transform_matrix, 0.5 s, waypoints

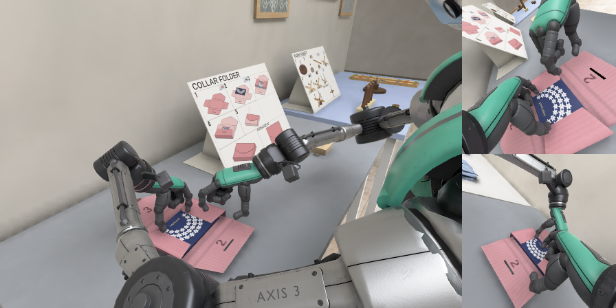R 446 55 875, 16 28 -95, 78 55 30, 37, tips 15 11 113, 15 83 114, 6 44 74, -10 41 66, -22 39 60. L 548 98 845, -9 -1 -100, -5 100 0, 46, tips 13 -5 123, 15 -89 124, 6 -43 74, -10 -40 66, -22 -39 59. Base. Camera 134 456 1289, 51 -73 -46, -81 -58 1
right matrix: -0.608 0.778 0.159 0.446 0.783 0.554 0.281 0.055 0.131 0.295 -0.946 0.875; gripper: 0.037; thumb: 0.015 0.011 0.113; index: 0.015 0.083 0.114; middle: 0.006 0.044 0.074; ring: -0.010 0.041 0.066; little: -0.022 0.039 0.060
left matrix: -0.995 -0.053 -0.089 0.548 -0.052 0.999 -0.007 0.098 0.089 -0.003 -0.996 0.845; gripper: 0.046; thumb: 0.013 -0.005 0.123; index: 0.015 -0.089 0.124; middle: 0.006 -0.043 0.074; ring: -0.010 -0.040 0.066; little: -0.022 -0.039 0.059
base: 0.000 0.000 0.000

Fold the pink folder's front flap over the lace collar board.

right matrix: -0.765 0.641 0.071 0.395 0.636 0.732 0.245 0.064 0.105 0.233 -0.967 0.865; gripper: 0.038; index: 0.015 0.084 0.115; ring: -0.010 0.040 0.066; little: -0.021 0.040 0.060
left matrix: -0.995 -0.050 -0.092 0.547 -0.050 0.999 0.002 0.100 0.091 0.007 -0.996 0.836; gripper: 0.047; thumb: 0.013 -0.003 0.124; index: 0.016 -0.088 0.125; ring: -0.010 -0.040 0.067; little: -0.021 -0.039 0.059
